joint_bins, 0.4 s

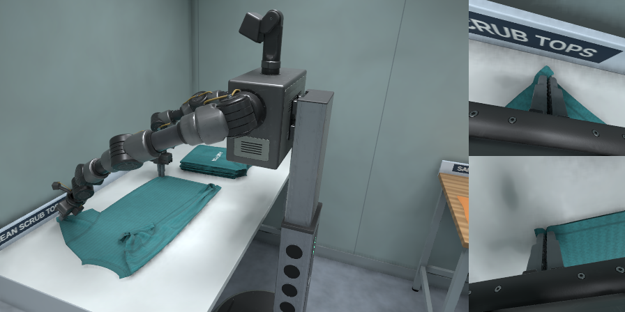R joints 73 2 -118 26 -61 16 33, 644 -212 815, 0 0 -100, -100 0 0, 4. L joints 69 13 -123 32 -19 -3 -55, 780 291 818, 62 0 -78, 0 -100 0, 4. Torso joints 837. Base. Camera -267 1149 1598, 33 -86 -39, -93 -37 3

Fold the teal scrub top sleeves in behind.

136 157 159 192 124 82 145 12 149 159 131 207 123 84 135 11 128 128 128 128
